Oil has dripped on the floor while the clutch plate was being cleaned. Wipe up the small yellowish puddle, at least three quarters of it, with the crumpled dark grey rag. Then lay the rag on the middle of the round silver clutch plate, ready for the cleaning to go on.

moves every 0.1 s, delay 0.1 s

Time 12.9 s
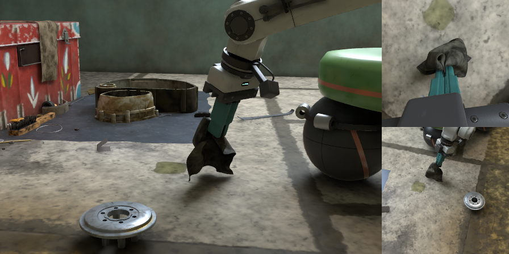C515 R512556454476593526573500568004e588470391

hold
hold
hold
hold
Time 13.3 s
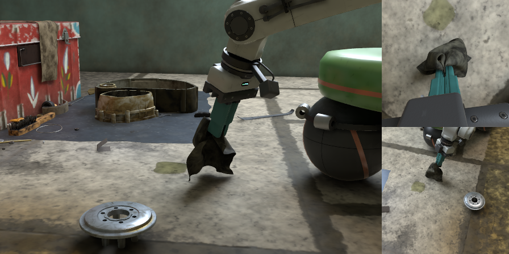C515 R512556454476593526573500568004e588470391

hold
hold
hold
hold
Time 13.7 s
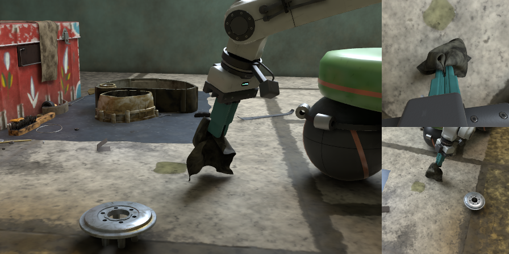C515 R512556454476593526573500568004e588470391

hold
hold
hold
hold
